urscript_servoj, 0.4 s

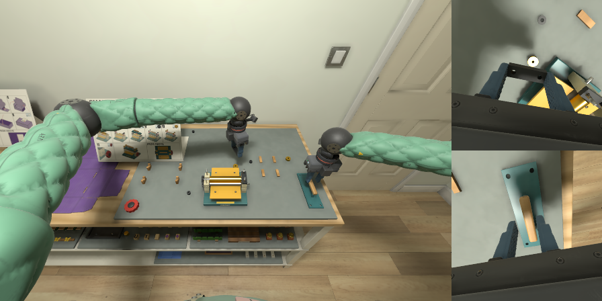R joints 79 72 -99 128 -105 77 57, 564 -360 80, 0 0 -100, 1 -100 0, 30. L joints 81 25 -92 105 79 -86 12, 699 -52 117, 1 -1 -100, -93 -37 -1, 57. Torso joints 704. Base. Camera 145 -5 665, 71 0 -71, 0 -100 0
servoj([1.3868, 1.2633, -1.7196, 2.2370, -1.8256, 1.3526, 0.9918]) # right
rq_move(185) # right
servoj([1.4065, 0.4374, -1.6060, 1.8353, 1.3805, -1.4965, 0.2164]) # left
rq_move(122) # left
set_torso([0.704])
set_base([0.000, 0.000, 0.0000])

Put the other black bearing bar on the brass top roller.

servoj([1.3855, 1.2634, -1.7204, 2.2351, -1.8262, 1.3511, 0.9900]) # right
servoj([1.4382, 0.6246, -1.6120, 2.1179, 1.4070, -1.5213, 0.0627]) # left
rq_move(154) # left
set_base([0.000, 0.000, 0.0003])
